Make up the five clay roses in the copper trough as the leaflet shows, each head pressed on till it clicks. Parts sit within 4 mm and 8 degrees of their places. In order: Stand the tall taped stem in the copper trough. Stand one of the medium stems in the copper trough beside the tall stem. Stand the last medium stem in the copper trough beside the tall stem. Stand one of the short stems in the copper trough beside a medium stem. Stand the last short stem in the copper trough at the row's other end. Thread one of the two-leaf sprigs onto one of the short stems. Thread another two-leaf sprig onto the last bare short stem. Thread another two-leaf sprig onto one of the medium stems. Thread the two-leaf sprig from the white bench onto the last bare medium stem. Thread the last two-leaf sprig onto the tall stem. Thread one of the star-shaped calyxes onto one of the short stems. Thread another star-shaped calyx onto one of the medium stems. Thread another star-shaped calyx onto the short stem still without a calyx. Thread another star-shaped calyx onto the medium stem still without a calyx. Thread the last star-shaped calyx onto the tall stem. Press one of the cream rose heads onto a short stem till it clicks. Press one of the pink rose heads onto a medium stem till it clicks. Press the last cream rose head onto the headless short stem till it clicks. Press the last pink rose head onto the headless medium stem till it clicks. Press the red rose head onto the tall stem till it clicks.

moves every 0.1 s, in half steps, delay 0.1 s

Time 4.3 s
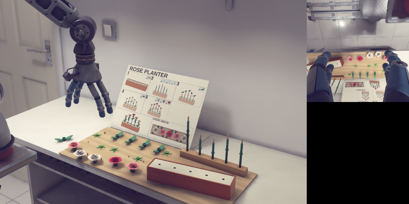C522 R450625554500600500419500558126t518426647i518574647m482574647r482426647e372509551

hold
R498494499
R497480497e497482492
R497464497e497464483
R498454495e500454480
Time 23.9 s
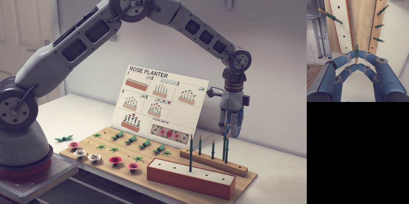C522 R565647549500600501549499587003t518488647i518507647m482505646r482493646e485536532

R452526465499492502500t500510496i500485493m500487494r500511495
R471536478499496502500t500507497i500489495m500491496r500507497
R487530490
R497518497
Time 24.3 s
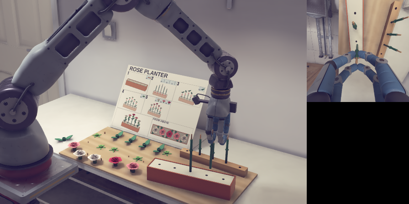C522 R554651542500600500544500590003t518488647i518507647m482505646r482493646e480530528

hold
hold
hold
hold
hold
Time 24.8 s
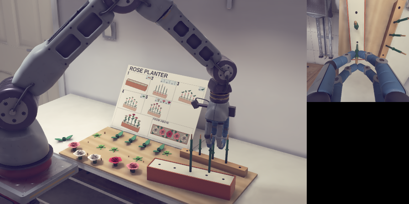C522 R554653541499600500544500590003t518488647i518507647m482505646r482493646e481531528

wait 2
R497502501
R495506502501500498500
R491508505
R491508505
R491510505498500499500
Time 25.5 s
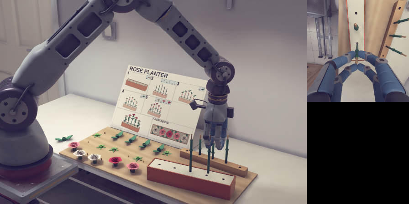C522 R553654542500600501544499590003t518488647i518507647m482505646r482493646e481531528

R495510502
R497510501
R500512500
R500514500
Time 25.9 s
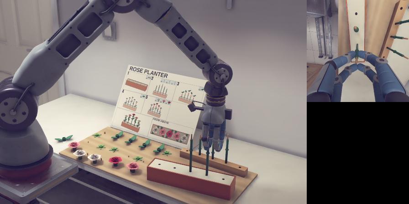C522 R552656542501600500544500590003t518488647i518507647m482505646r482493646e481531529

R500516500
R500520500
R500524500
R500526500
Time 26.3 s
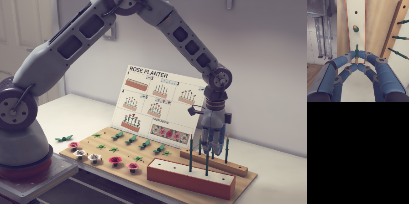C522 R551660542500600500544500590003t518488647i518507647m482505646r482493646e482532529

R500522500
R500518500
R500510500
R500506500
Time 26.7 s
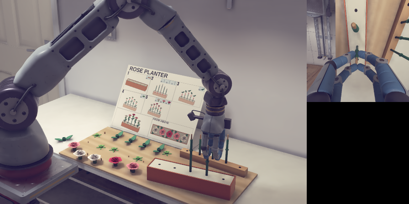C522 R551664542500600500544500590003t518488647i518507647m482505646r482493646e484535529

hold
Rt500508497i500487494m500490495r500510496
Rt500510496i500485493m500488494r500512495
Rt500511496i500483492m500486493r500514494
Rt500512495i500482491m500484492r500515493
Rt500510496i500485493m500487494r500512494
Rt500503499i500495498m500496498r500504498
Rt500499500i500501500m500501500r500499500
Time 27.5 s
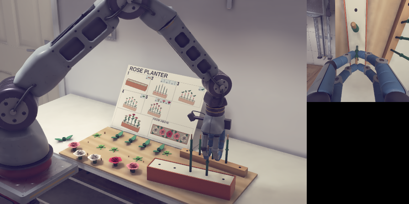C522 R551665542500600500544500590002t518489647i518507647m482504646r482493646e485535529

hold
Rt500499500i500501500m500501500r500499500
Rt500499500i500501500r500499500
Rt500497500i500503500m500503500r500497500
Rt500494500i500508500m500508500r500493500
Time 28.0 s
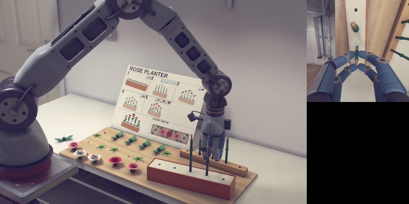C522 R551665542500600500544500590006t518486647i518509647m482507646r482491646e485535530

R500498500t500493500i500510500m500511500r500491500
R500486500t500496499m500509500
R500468500t500500499m500506500
R500440500
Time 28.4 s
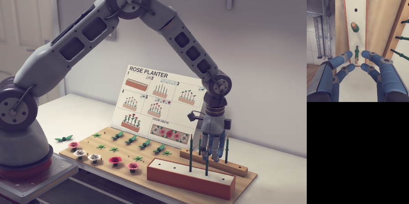C522 R551664542500600500544500590022t518480647i518518647m482516646r482483646e484535529

R502420501t500501500r500499500
R507416510500502500500
R514430522500504500500
R526458538500506500500
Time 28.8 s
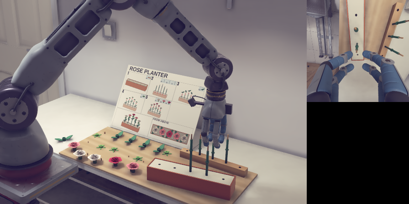C522 R552650543501600500544500590022t518481646i518519647m482519646r482482646e478528528

R538482552500508500500
R547512565502510501500
R552532574502510501500
R557544578500510500500
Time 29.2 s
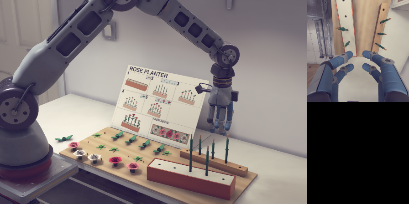C522 R558644551501600500548500588022t518481646i518519647m482519646r482481646e481531533

R555542578500512500500
R545534565500510500500
R535526549501508498500
R523518532501504498500
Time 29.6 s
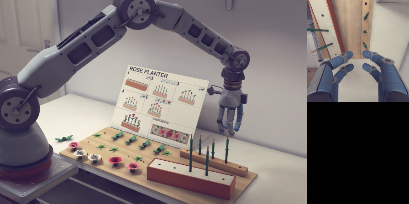C522 R569652566500600500555500583022t518481646i518519647m482519646r482481646e490546542

R512510517
R506504507
hold
hold
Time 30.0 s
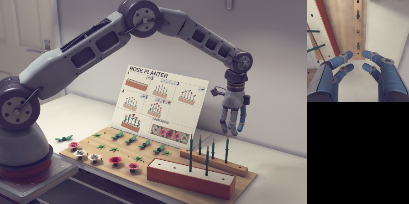C522 R573656572500600500557500582022t518481646i518519647m482519646r482481646e492551544

hold
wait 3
R501508498500502500500
R501520498
R501534498
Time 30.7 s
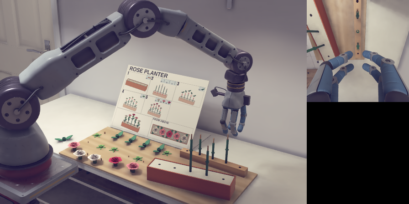C522 R573657572501600500558500582022t518481646i518519647m482519646r482481646e492551544

R501544498
R503548499
R502544501
R500534500
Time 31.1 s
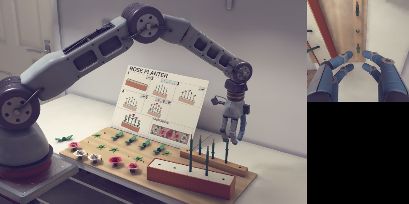C522 R573664572500600500558500582022t518481646i518519647m482519646r482481646e495555545

R500526500t500501500i500497499m500499500r500501500
R500516500t500504500i500494499m500496500r500504500
R500510500502502501500
Rt500504500i500495500m500495500r500504500
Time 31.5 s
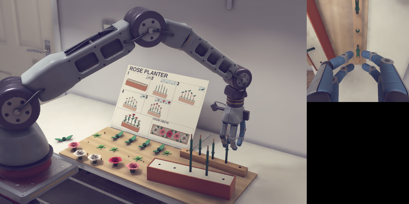C522 R573670572500600500558500582016t518483646i518515646m482517646r482483646e496558545

Rt500504500i500496500m500495500r500504500
Rt500504500i500496500m500495500r500504500
Rt500504500i500496500m500495500r500504500
Rt500504500i500496500m500495500r500504500
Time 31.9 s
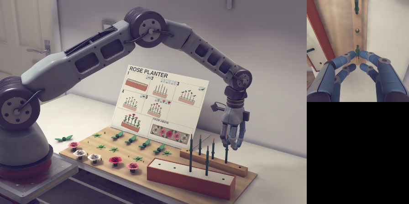C522 R573670572500600501558499581007t518488646i518511646m482512647r482487646e496558545

Rt500499500i500501500m500495500r500504500
Ri500501500m500495500r500505500
Rr500505500
Rt500504499i500495498m500496498r500503498
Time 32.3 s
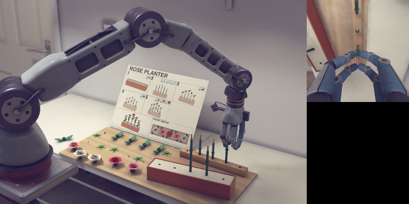C522 R573670572500600501558499581008t518488647i518511647m482506647r482492647e496558545

R500492500t500509497i500487495m500489494r500510494
R500482500t500514494i500481491m500482490r500517490
R500464500t500513494i500480491m500482490r500518491
R498450499
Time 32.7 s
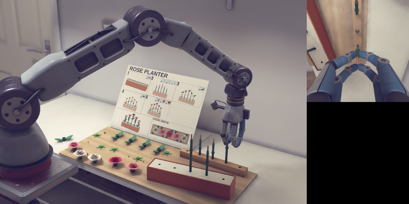C522 R573669572500600501558499581003t518490646i518509646m482505646r482494645e496557545

R492434499t500511495i500484492m500485492r500515493
R481430494500498500500t500507497i500490496m500491496r500509496
R458440485500496500500t500505498i500492497m500493497r500507497
R434456477500492500500
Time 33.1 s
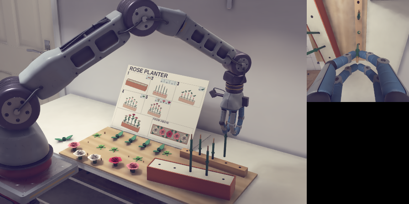C522 R572657572500600501558499581003t518490646i518509646m482505646r482494646e492550544

R412466471499490502500
R402468469499490502500
R400470468499490502500t500507497i500489495m500490495r500509496
R399470465500490500500t500509496i500487494m500488494r500511495
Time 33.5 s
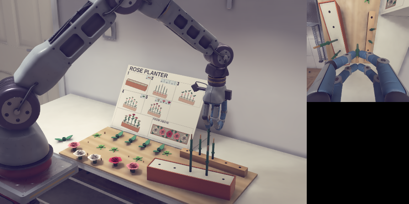C522 R553648565500600501552499585003t518490646i518509647m482505646r482493646e480533540

R403472467500490500500t500510496i500486493m500486493r500513494
R408478469499492502500t500509496i500488494m500489494r500511495
R424502474499492502500t500507497i500490496m500491496r500509496
R439524479499494502500t500506498i500492497m500493497r500507497
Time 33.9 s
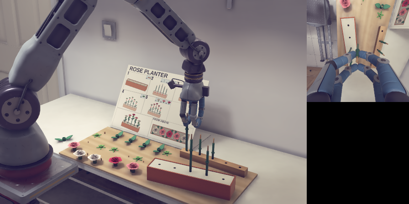C522 R534643559500600501547499588003t518490646i518509646m482505646r482493646e466520535

R462542487499496502500
R481548494
R495540498
R498526499
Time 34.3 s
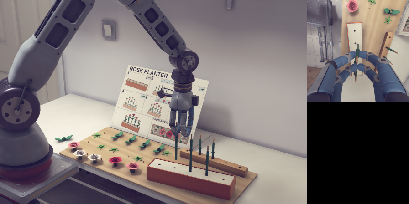C522 R527651557500600501544500590003t518490647i518509646m482505646r482493646e465519535

hold
hold
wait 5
R499504497
R498506495
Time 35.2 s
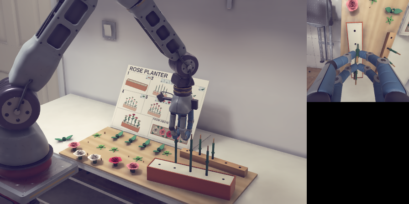C522 R526653556500600501544500590003t518490647i518509646m482505646r482493646e466520535

R497508492498500499500
R496508489497500501500
R497510492
R499510493
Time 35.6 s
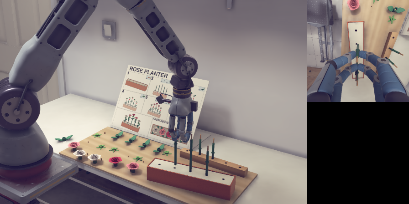C522 R526655555500600500544500590003t518490647i518509646m482505646r482493646e467520535

R499510497
R501512498
R500514500
R500516500
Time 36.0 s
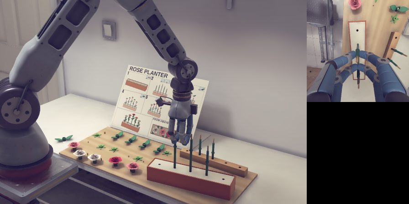C522 R526656554499600499544501590003t518490647i518509646m482505646r482493646e468521535

R500520500
R500526500
R500526500
R500522500
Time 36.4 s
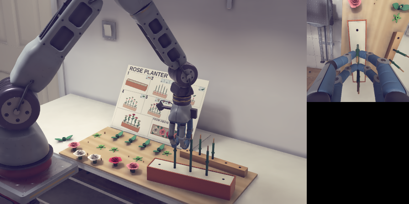C522 R526661554499600499544501590003t518490647i518509647m482505646r482493646e471523536

R500516500
R500512500
hold
hold
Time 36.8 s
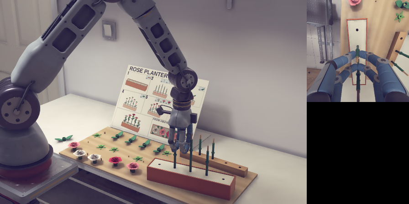C522 R526665554499600499544501590003t518490647i518509646m482505646r482493646e473525537

Rt500508497i500490496m500490496r500509496
Rt500509496i500488495m500488495r500511495
R500502500t500510495i500486494m500486493r500513494
Rt500511495i500484493m500485492r500515493
Rt500507497i500490496m500491496r500509496
Rt500502499i500497499m500497499r500503499
Rt500499500i500501500m500501500r500499500
hold
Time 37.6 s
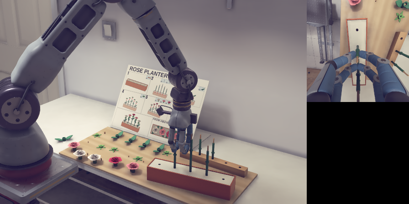C522 R526665554499600499544501590004t518490646i518510647m482505646r482493646e473525537

Rt500499500i500501500m500501500r500499500
Rt500499500
Rt500497500i500503500m500503500r500497500
Rt500494500i500506500m500508500r500493500
R500498500t500493500i500507500m500511500r500491500
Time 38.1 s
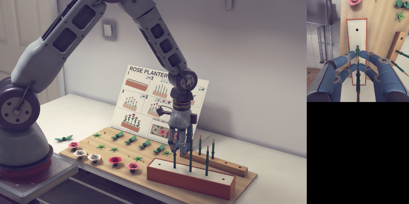C522 R526665554499600499544501590008t518488646i518512647m482507646r482491646e473525537

R500486500t500496500m500509500
R500470500t500498500m500506500
R500444500r500498500
R502426501
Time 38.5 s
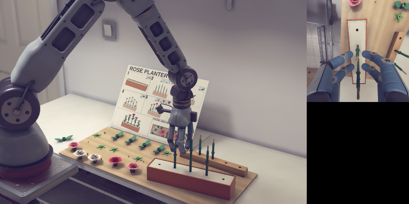C522 R526663554499600499544501590020t518481646i518518647m482517646r482483646e471524536

R507420508500502500500
R513432519
R524454535500504500500
R533478548500506500500
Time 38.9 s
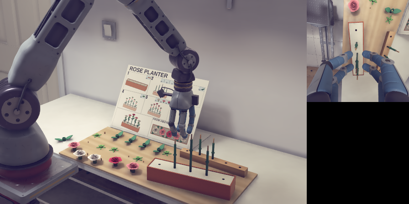C522 R527649555500600499545501589021t518481646i518519647m482519646r482481646e463518534

R543510559500508500500
R549534566500508500500
R554550571500510500500
R553554572501510498500
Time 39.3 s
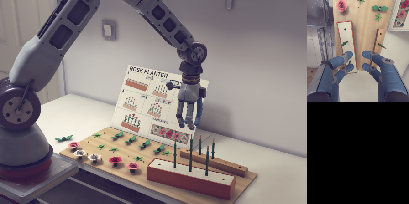C522 R535648567500600499549501587021t518481646i518519647m482519646r482481646e469523540

R551554571503510499500
R548550568503508499500
R541540556501506498500
R531530543501504498500
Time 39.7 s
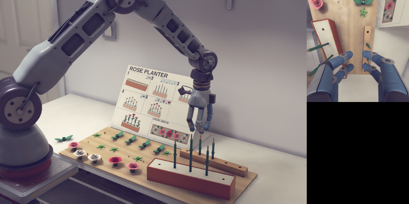C522 R545657580499600500555501584022t518481646i518519647m482519646r482481646e479536549

R521520527501504498500
R512512517
R506504507
hold
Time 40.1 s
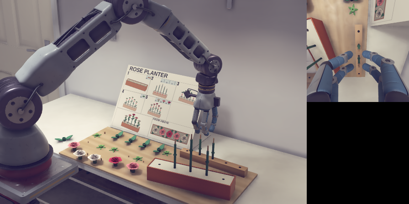C522 R551663588500600500557500582022t518481646i518519647m482519646r482481646e483543554

hold
hold
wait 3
R500508500
R500518500
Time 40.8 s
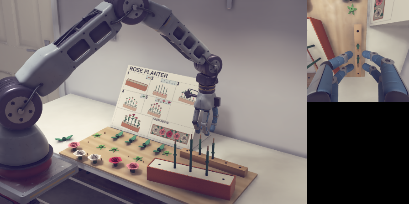C522 R551663588500600500557500582022t518481646i518519647m482519646r482481646e483543554

R500534500502502501500
R498542499
R498546499
R500542500
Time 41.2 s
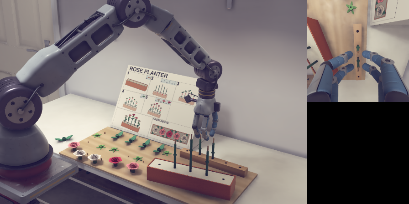C522 R551669588500600501558500581022t518481646i518519647m482519646r482481646e485546554

R502536501
R502526501t500501500i500498500m500499500r500501500
R500516500t500505500i500495500m500496500r500504500
R498508499i500495500
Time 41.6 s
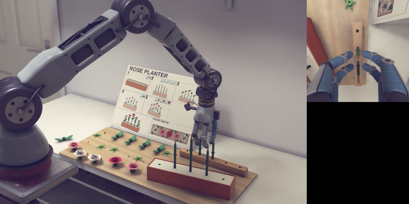C522 R551677588500600501558500581021t518481646i518518647m482519646r482482646e487551556

Rt500505500i500494499m500496500r500504500
Rt500505500i500494499m500496500r500504500
Rt500505500i500495500m500496500r500504500
Rt500505500i500496500m500496500r500504500
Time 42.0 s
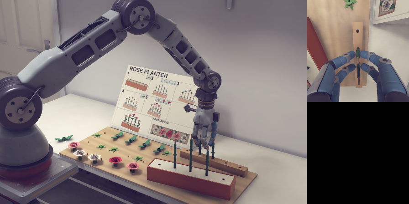C522 R551678588500600501558499581008t518488646i518512646m482514646r482486646e488551556

Rt500499500i500501500m500495500r500504500
Rm500495500r500504500
Rm500495500r500504500
Rm500495500r500504500
